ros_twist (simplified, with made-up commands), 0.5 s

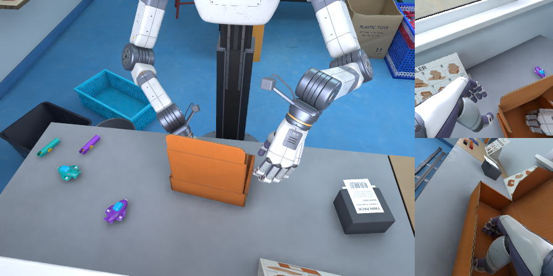R 479 -58 777, 1 0 -100, 45 89 1, 62, tips 17 8 124, 21 84 125, 4 85 125, -13 87 121, -27 89 109. L 618 112 1019, -24 -36 -90, -97 12 21, 40, tips 16 -22 124, 21 -75 125, 4 -79 125, -12 -76 121, -27 -79 109. Base. Camera 1093 57 1608, -67 -11 -74, -14 99 -1

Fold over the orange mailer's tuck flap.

right_twist: {linear: {x: 0.000, y: 0.000, z: 0.000}, angular: {x: 0.00, y: 0.00, z: 0.00}}
right_gripper: {position: 0.063}
right_thumb: {thumb_x: 0.000, thumb_y: 0.000, thumb_z: 0.000}
right_index: {index_x: 0.000, index_y: 0.000, index_z: 0.000}
right_middle: {middle_x: 0.000, middle_y: 0.000, middle_z: 0.000}
right_ring: {ring_x: 0.000, ring_y: 0.000, ring_z: 0.000}
right_little: {little_x: 0.000, little_y: 0.000, little_z: 0.000}
left_twist: {linear: {x: -0.023, y: -0.144, z: 0.038}, angular: {x: 0.16, y: -0.60, z: -0.02}}
left_gripper: {position: 0.028}
left_thumb: {thumb_x: -0.002, thumb_y: -0.004, thumb_z: 0.002}
left_index: {index_x: 0.000, index_y: 0.011, index_z: 0.001}
left_middle: {middle_x: 0.000, middle_y: 0.015, middle_z: 0.001}
left_ring: {ring_x: 0.000, ring_y: 0.016, ring_z: 0.000}
left_little: {little_x: -0.001, little_y: 0.017, little_z: 0.000}
cmd_vel: {linear: {x: 0.000, y: 0.000}, angular: {z: 0.000}}
